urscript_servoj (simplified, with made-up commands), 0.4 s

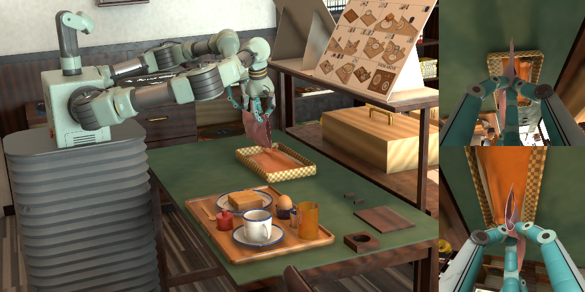R joints 106 38 -94 78 -108 102 41, 603 -221 184, 15 18 -97, -84 54 -3, 0, tips 0 -6 148, 8 7 148, -7 2 148. L joints 100 4 -82 60 -121 108 49, 611 -41 185, 13 -19 -97, 88 47 3, 0, tips 0 5 148, 9 -8 148, -6 -3 148. Torso joints 243. Base. Camera -202 -2000 702, 32 90 -30, 93 -36 -6
right: servoj([1.8563, 0.6638, -1.6482, 1.3678, -1.8927, 1.7835, 0.7202])
right: rq_move(255)
right: set_thumb([0.000, -0.006, 0.148])
right: set_index([0.008, 0.007, 0.148])
right: set_middle([-0.007, 0.002, 0.148])
left: servoj([1.7443, 0.0738, -1.4308, 1.0428, -2.1122, 1.8906, 0.8637])
left: rq_move(255)
left: set_thumb([0.000, 0.005, 0.148])
left: set_index([0.009, -0.008, 0.148])
left: set_middle([-0.006, -0.003, 0.148])
set_torso([0.243])
set_base([0.000, 0.000, 0.0000])

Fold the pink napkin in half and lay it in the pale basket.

right: servoj([1.8772, 0.7505, -1.6767, 1.3682, -1.8920, 1.8101, 0.6190])
right: set_thumb([0.000, 0.004, 0.144])
right: set_index([-0.003, -0.002, 0.142])
right: set_middle([0.004, -0.003, 0.141])
left: servoj([1.7541, -0.0500, -1.4355, 0.9445, -2.1157, 1.8807, 0.8962])
left: rq_move(239)
left: set_thumb([0.000, -0.011, 0.139])
left: set_index([-0.010, 0.006, 0.135])
left: set_middle([0.013, 0.007, 0.135])
set_base([0.000, 0.000, -0.0003])
